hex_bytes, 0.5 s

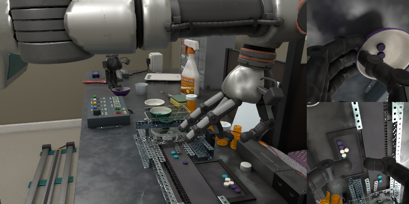R 159 231 446, -13 99 -2, -98 -13 -13, 13, tips 0 -17 129, 23 102 129, 0 14 130, -23 102 129. L -174 331 1192, 13 98 -17, 60 -21 -77, 0, tips 0 8 144, 23 -2 145, 0 -7 147, -23 -2 145. Camera 381, 0 32 95, 100 0 0

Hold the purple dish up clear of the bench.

800800800800800800E58800800800800800800800800800800800800766B194167FA80882FFFF800800800800800800800800800800800800
